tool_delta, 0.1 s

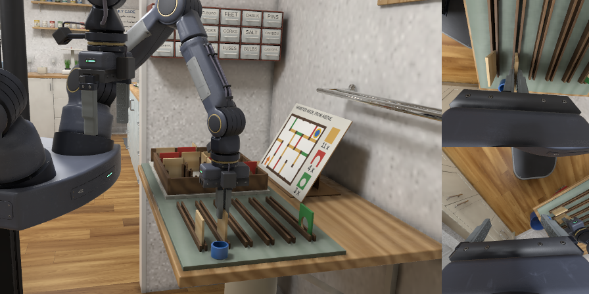R -193 141 773, 0 100 0, 22 0 98, 110. L 20 398 1015, 0 100 0, 96 0 27, 5. Base. Camera 1265, 1 22 97, 100 -4 0

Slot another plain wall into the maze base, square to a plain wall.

R500500500 L506500459500500488495 B500500500
